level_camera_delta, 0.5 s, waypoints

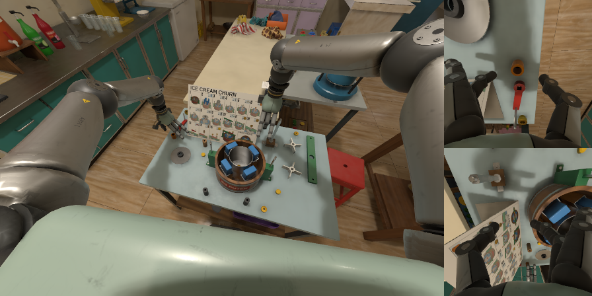R 203 508 489, -1 100 -4, -25 -4 -97, 55, tips 0 -43 145, 23 98 133, 0 29 147, -23 100 132. L -302 673 575, 4 100 -2, -92 4 40, 75, tips 0 47 145, 23 -96 134, 0 -46 147, -23 -102 129. Base. Camera 736, 0 83 56, 100 0 0

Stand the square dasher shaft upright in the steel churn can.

R574530542500500500477t500512499i500503497m500488498r500502498 L500500500500500500501t500501500i500496496m500500500r500500500 B500500500
